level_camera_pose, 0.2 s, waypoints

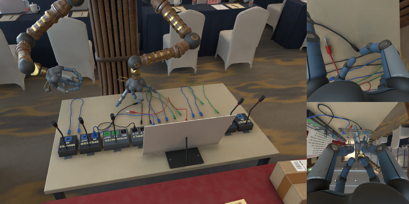R -443 740 1179, 86 48 16, 20 -62 76, 38, tips 0 -28 179, 28 0 179, 0 29 179, -28 0 179. L -110 933 1275, 0 100 0, -52 0 86, 24, tips 0 22 163, 145 0 159, 0 -22 163, -146 0 157. Base. Camera 965, 0 60 80, 100 0 0
R389685545586548516520438576038t500500500i500500500m500500500r500500500 L472733569500600500448500586024t500500500i500500500m500500500r500500500 B500500500

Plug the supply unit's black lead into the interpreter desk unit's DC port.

R389685545586548516520438576037t500501500r500500499 L472739569500600500447500585024i501500498
